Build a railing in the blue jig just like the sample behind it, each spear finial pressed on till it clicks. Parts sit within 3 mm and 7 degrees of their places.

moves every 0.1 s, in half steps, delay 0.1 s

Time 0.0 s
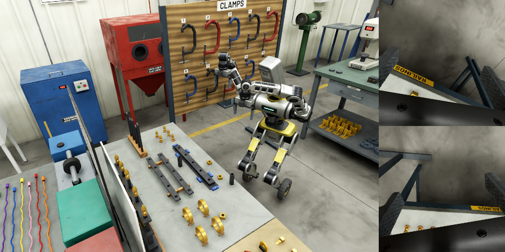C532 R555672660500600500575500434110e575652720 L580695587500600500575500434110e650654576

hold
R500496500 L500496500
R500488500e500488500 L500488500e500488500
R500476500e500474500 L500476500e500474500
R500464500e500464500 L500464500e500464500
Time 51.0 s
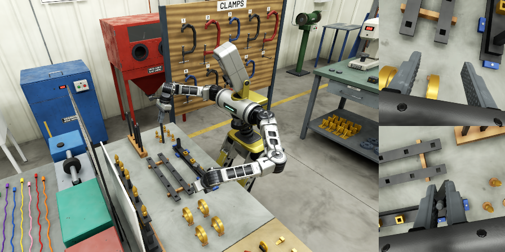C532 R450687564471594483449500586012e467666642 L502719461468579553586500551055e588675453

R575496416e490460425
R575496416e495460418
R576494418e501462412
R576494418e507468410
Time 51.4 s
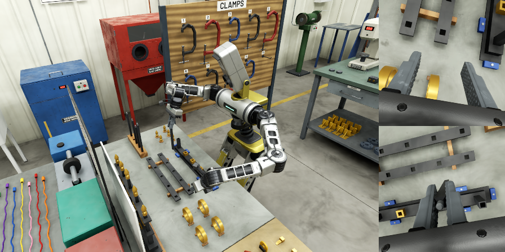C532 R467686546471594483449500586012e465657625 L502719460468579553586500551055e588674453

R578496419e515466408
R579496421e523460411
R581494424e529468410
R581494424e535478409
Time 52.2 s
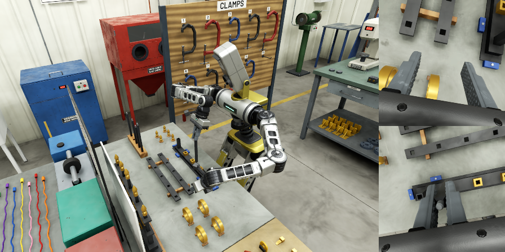C532 R503685512471594483449500586012e478644584 L502719460468579553586500551055e588674453

R573496435
R557496449e554486451
R531496472e532486475
R509498491
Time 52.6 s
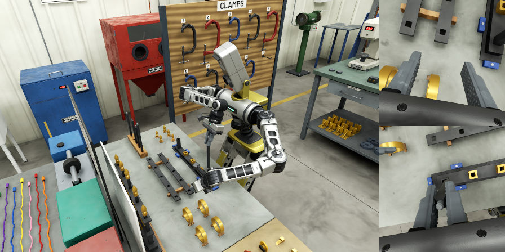C532 R517684500471594483449500586012e492642569 L502719460468579553586500551055e588674453

hold
hold
R500504500
R499512498
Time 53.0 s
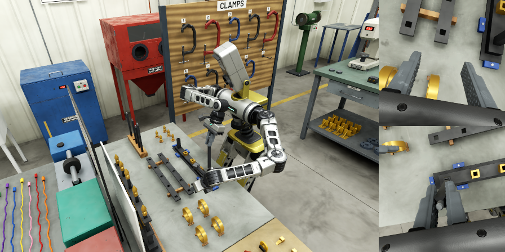C532 R518684499471594482449500586012e493641568 L502719460468579553586500551055e588674453

R497516499
R500518500
R501520502
R501522502
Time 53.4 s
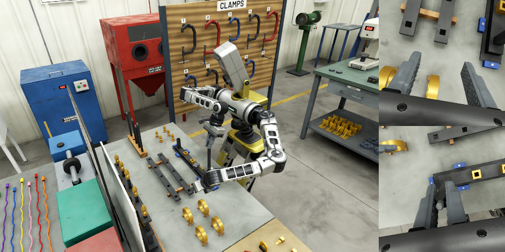C532 R517688499471594482449500586012e492643568 L502719460468579553586500551055e588674453

R501514502
hold
hold
R500528500
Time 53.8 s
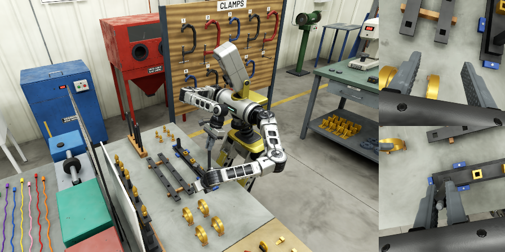C532 R518691499471594482449500586012e492644568 L502719460468579553586500551055e588674453

R500558500
R500562500
R500552500
R502538499
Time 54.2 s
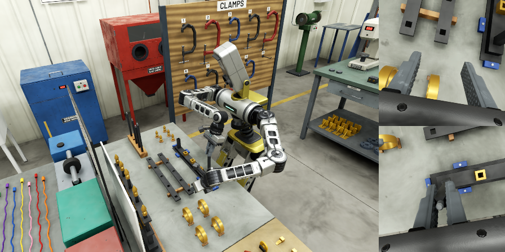C532 R517702499471594482449500586012e491649567 L502719460468579553586500551055e588674453

R502528499
R501526502
R500528500
R500516500
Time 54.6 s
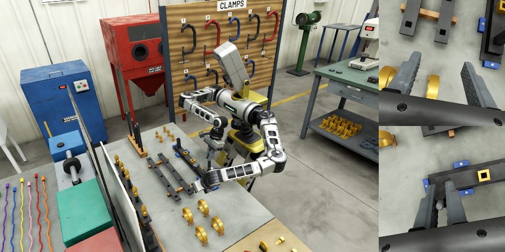C532 R518709499471594482449500586012e490653566 L502719460468579553586500551055e588674453

R500504500
hold
hold
R500500500500500500510
R500500500500500500509
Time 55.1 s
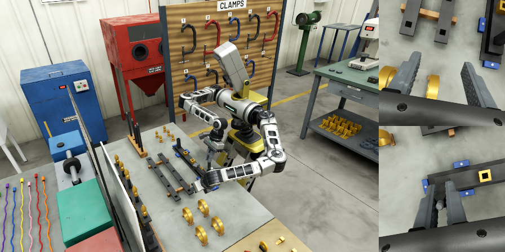C532 R517711499471594482449500586012e490654566 L502719460468579553586500551055e588674453

hold
hold
hold
hold
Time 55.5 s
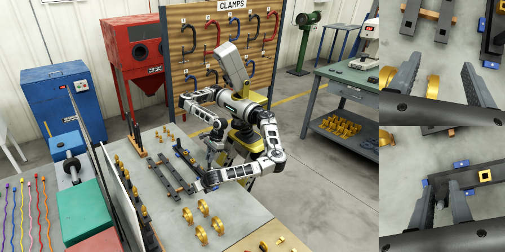C532 R517711499471594482449500586021e490654566 L502719460468579553586500551055e588674453

hold
R479492488500500500519
R456484479
R436480492
R425478515
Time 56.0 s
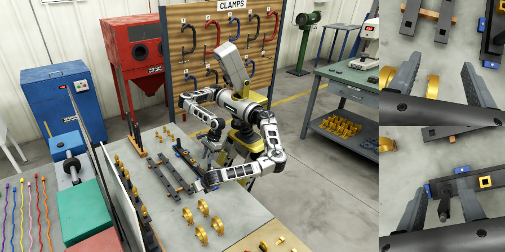C532 R513709497471594482449500586040e489653567 L502719460468579553586500551055e588674453

R417478539
R416480555
R416484566
R420488573
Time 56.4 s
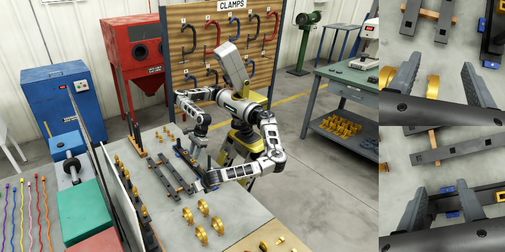C532 R495704504471594482449500586040e479652578 L502719460468579553586500551055e588674453

R424492577
R430494579
R432496583
R434498584
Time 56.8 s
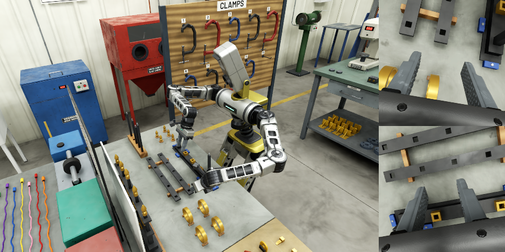C532 R478702520471594482448501586040e469652598 L502719460468579553586500551055e588674453

R436502587
R439502588
R439502588
R439502588e507506595
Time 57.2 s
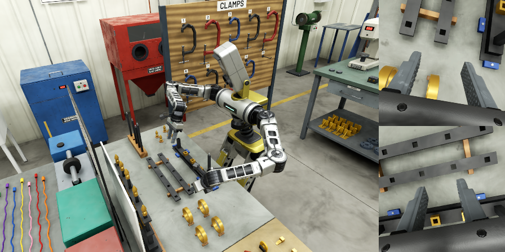C532 R463702539471594482448501586040e465654620 L502719460468579553586500551055e588674453

R441504589
R441504589
R441504589
R440504590
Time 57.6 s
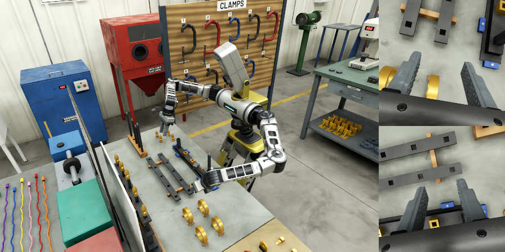C532 R450703559471594482448500586040e467657641 L502719460468579553586500551055e588674453

R439506588
R439506588
R439504588
R438504586e529502546
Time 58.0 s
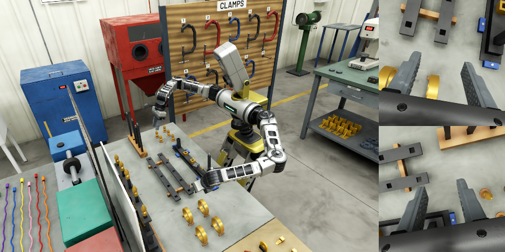C532 R436704578471594482448500586040e473661657 L502719460468579553586500551055e588674453

R434504584
R432502583
R428504580
R424502577
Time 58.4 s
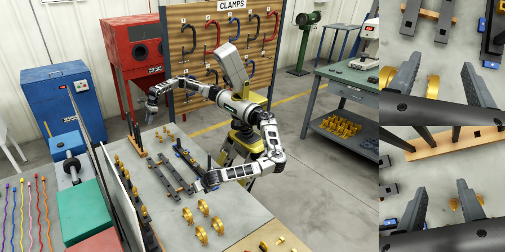C532 R421705597471594482448501586040e479662665 L502719460468579553586500551055e588675453

R419500571
R416500564
R412500552
R413500541
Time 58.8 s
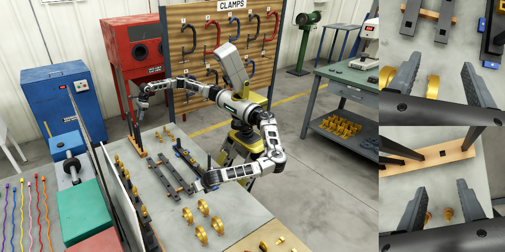C532 R403705613471594482449501586040e477663664 L502719460468579553586500551055e588675453

R427502516
R445504493
R457504481
R465504479
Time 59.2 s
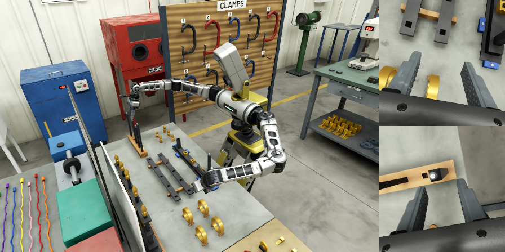C532 R388706617471594482448501586040e471662652 L502719460468579553586500551055e588675453

R479502486
hold
hold
R500500500
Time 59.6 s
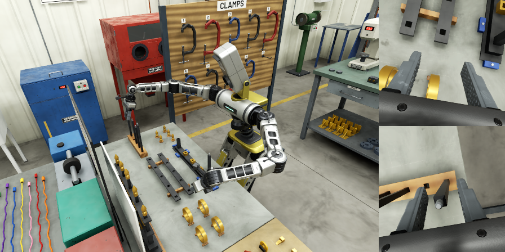C532 R383706614471594482448500586040e468662644 L502719460468579553586500551055e588675453

R499500498500500500460
hold
R500500500
hold
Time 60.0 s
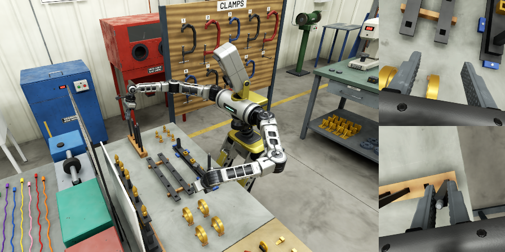C532 R383706614471594482449500586011e468662644 L502719460468579553586500551055e588675453

hold
hold
R500474500
R500448500
R504438496
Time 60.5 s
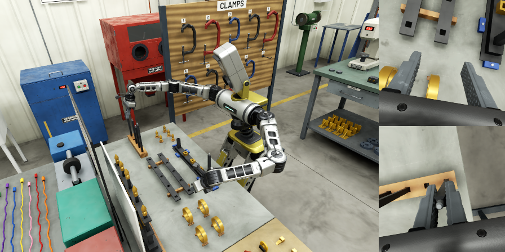C532 R383703614471594482449500586012e468661643 L502719461468579553586500551055e588675453

R514446488
R537462471
R562476454e523490556
R581486442
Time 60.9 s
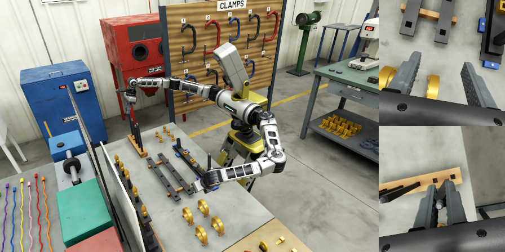C532 R388693610471594483449500586012e469657645 L502719460468579553586500551055e588675453

R589490436
R592494432
R591492431
R592492432
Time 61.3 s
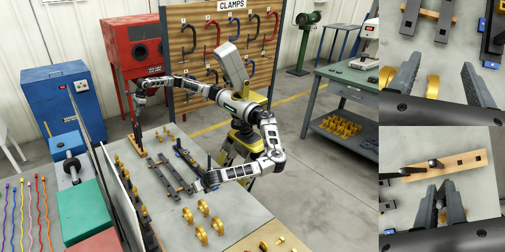C532 R408691596471594482449500586012e473657655 L502719460468579553586500551055e588674453

R590494433
R589494432e497486490
R590494429
R591494431
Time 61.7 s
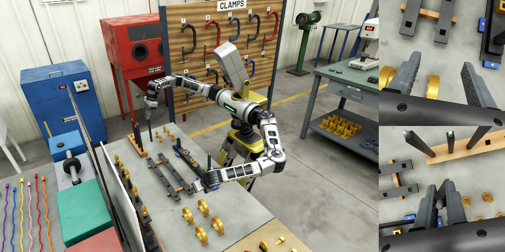C532 R428690581471594482449500586012e473655656 L502719461468579553586500551055e588674453

R589494432
R589496432
R589496432
R588496430e486472440
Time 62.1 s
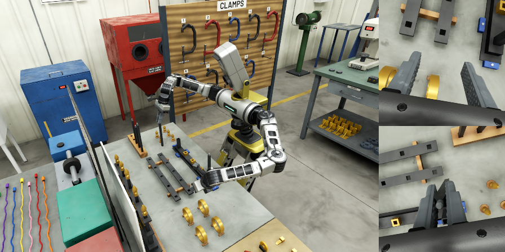C532 R448689567471594482449500586012e471652648 L502719460468579553586500551055e588674453

R586496431e488468435
R586496431
R585496429
R584498427
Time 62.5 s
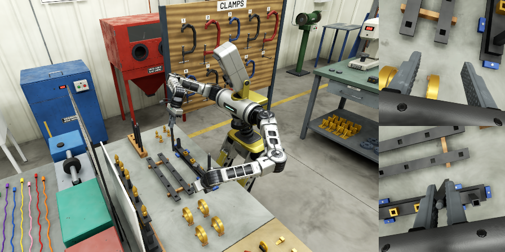C532 R467689552471594482449500586012e468646633 L502719460468579553586500551055e588674453

R584498427
R584502425
R584506425e520478401
R582510426e529480401
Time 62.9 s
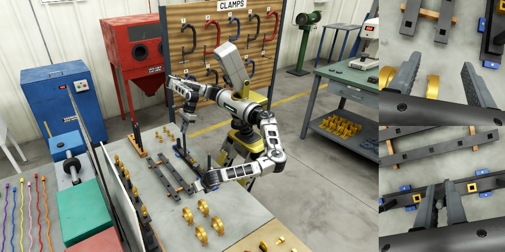C532 R486689535471594483449500586012e469641612 L502719460468579553586500551055e588674453

R581512429
R575514439
R560512450
R535506472
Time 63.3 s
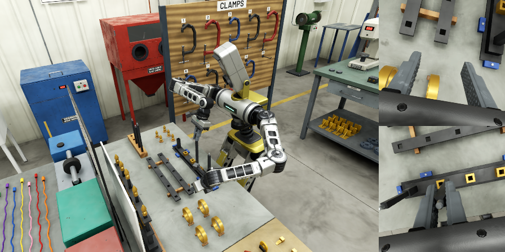C532 R503692521471594483449500586012e477639591 L502719460468579553586500551055e588674453

R511502490
hold
R498498501
hold
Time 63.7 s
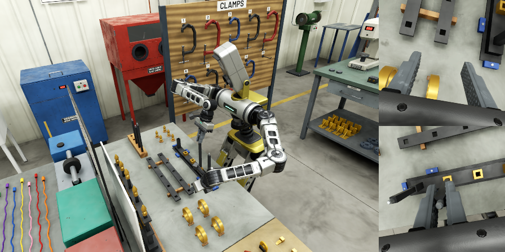C532 R506693519471594482449500586012e479639586 L502719460468579553586500551055e588674453

hold
R500504500
R500512500500502500500
R503516501
R503518501
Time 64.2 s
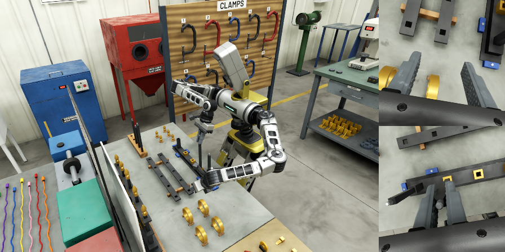C532 R506695519471594483449500586012e479639586 L502719460468579553586500551055e588674453

R500528500
R500536500
R500524500
hold
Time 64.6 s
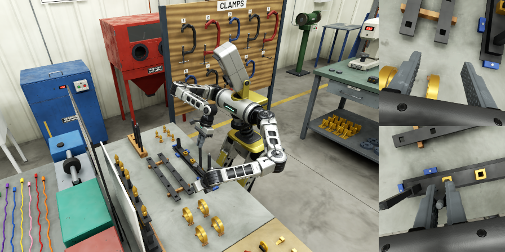C532 R506701519471594483449500586012e478642585 L502719460468579553586500551055e588674453

hold
hold
R500512500
R500524500
R502518499
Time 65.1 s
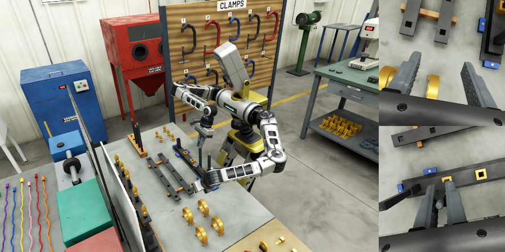C532 R506703519471594483449500586012e478643585 L502719460468579553586500551055e588674453

hold
hold
hold
R500500500500500500510
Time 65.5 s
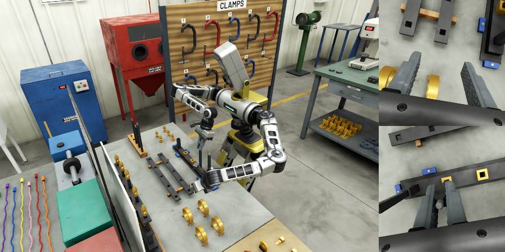C532 R506705518471594483449500586012e478644584 L502719460468579553586500551055e588674453

R500500500500500500509
hold
hold
hold
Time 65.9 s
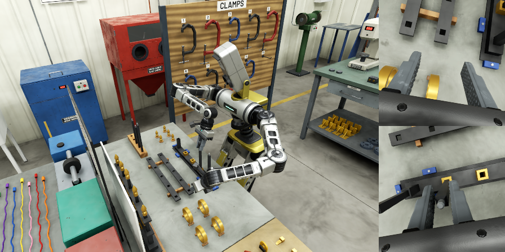C532 R506705518471594483449500586021e478644584 L502719460468579553586500551055e588674453

hold
R479494488500500500519
R455486477
R433480477
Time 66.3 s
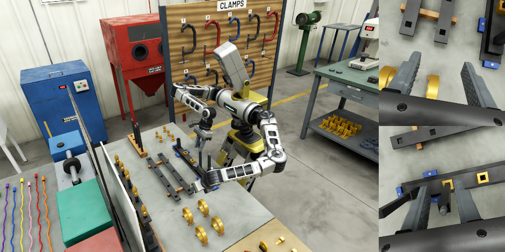C532 R503704517471594483449500586040e478644584 L502719460468579553586500551055e588674453

R418478487
R409484509
R405490534
R410494553
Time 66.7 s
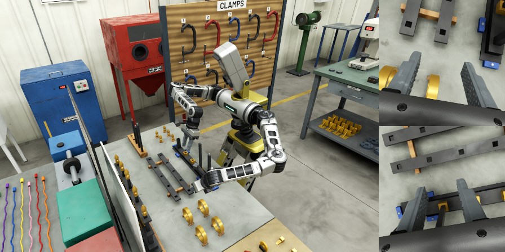C532 R485700516471594483449500586040e474645590 L502719460468579553586500551055e588674453

R416496564
R420496568
R422496572e484504586
R425496573500500500500e491504585
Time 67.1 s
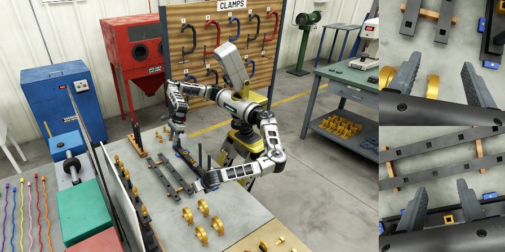C532 R466699530471594483449500586040e468647608 L502719460468579553586500551055e588674453

R424496571e495508580
R424498571
R425498573
R425500573
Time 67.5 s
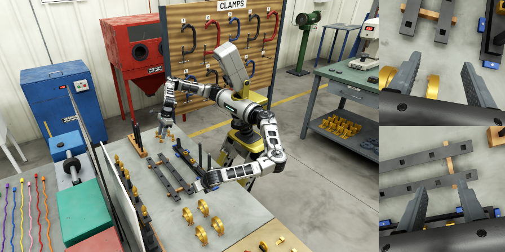C532 R449698546471594482449500586040e466649626 L502719460468579553586500551055e588674453

R423500574
R422502572
R423504569
R424504562
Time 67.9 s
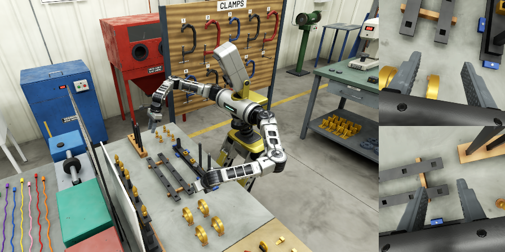C532 R431699562471594482449501586040e467653639 L502719460468579553586500551055e588674453

R426504552
R439504526e500502500
R453504501e495496480
R462504485
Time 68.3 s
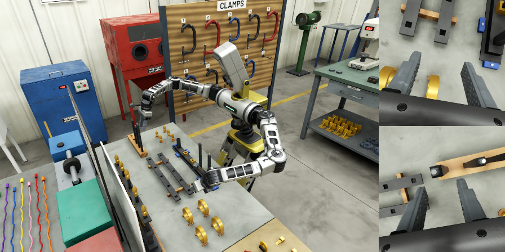C532 R417700570471594482449501586040e468655643 L502719461468579553586500551055e588674453

R466504481
R480504487
hold
hold
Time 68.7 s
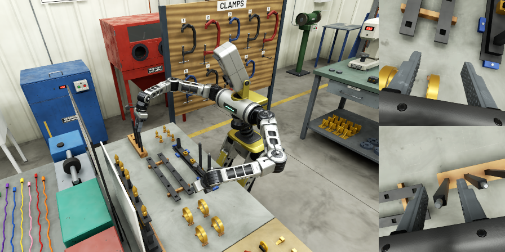C532 R411701567471594483449500586040e467655637 L502719460468579553586500551055e588674453

R500498500498500501460
hold
hold
hold
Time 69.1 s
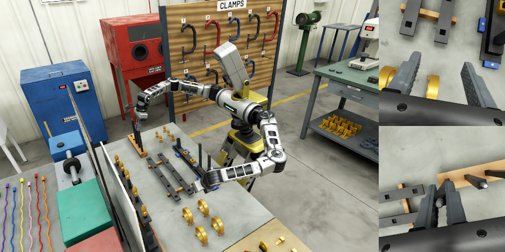C532 R411700567471594482449501586012e467655637 L502719460468579553586500551055e588674453

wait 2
R500474500
R502450499
R505438497
R511444495
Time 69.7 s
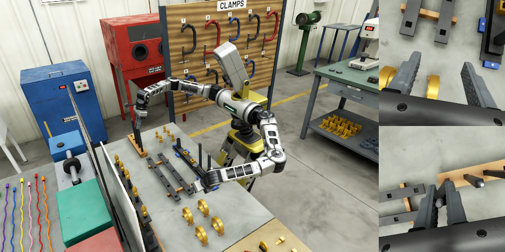C532 R411695567471594482449501586012e467653636 L502719460468579553586500551055e588674453

R539458485500500500500
R570474474
R590484469
R597488466
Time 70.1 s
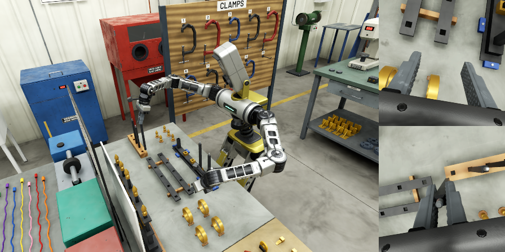C532 R420687564471594482449500586012e468649637 L502719460468579553586500551055e588674453

R599490462e504480496
R599490462e505474487
R600492464
R600494464
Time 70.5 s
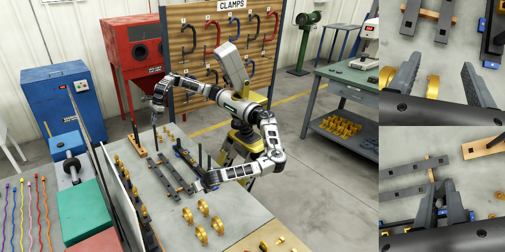C532 R441684556470594482449500586012e469645636 L502719460468579553586500551055e588674453

R602494463
R602492463
R599494462
R598498463
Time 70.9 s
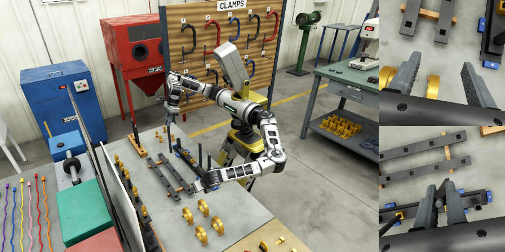C532 R464683549471594482449500586012e469641629 L502719460468579553586500551055e588674453

R599506465
R598516467
R586518471e513478440
R567514478e515482450
